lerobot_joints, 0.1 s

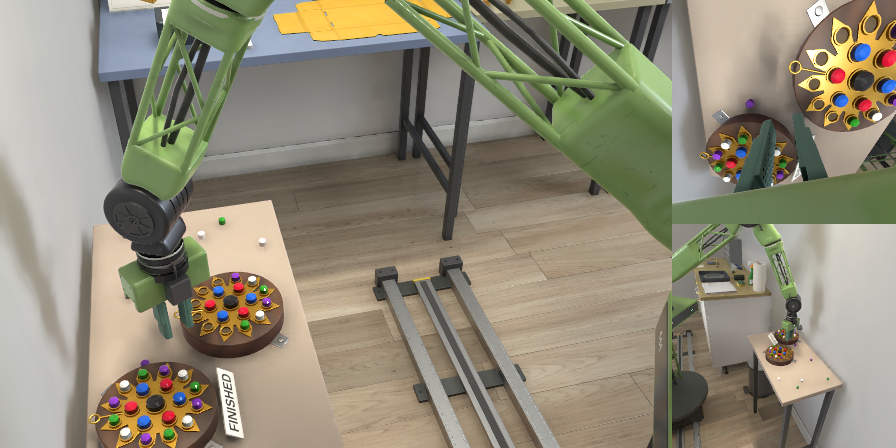R joints -6 48 107 0 25 37, 835 82 61, 0 0 -100, -52 -86 0, 23. Torso joints 696. Camera 370 680 839, 27 -73 -63, -94 -34 0
{"j1.pos": -6.1, "j2.pos": 48.2, "j3.pos": 107.0, "j4.pos": -0.2, "j5.pos": 25.0, "j6.pos": 37.3, "grip.pos": 22, "t1.pos": 695.6}

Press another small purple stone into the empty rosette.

{"j1.pos": -7.6, "j2.pos": 50.3, "j3.pos": 102.3, "j4.pos": 0.0, "j5.pos": 27.3, "j6.pos": 38.7, "grip.pos": 22, "t1.pos": 695.7}
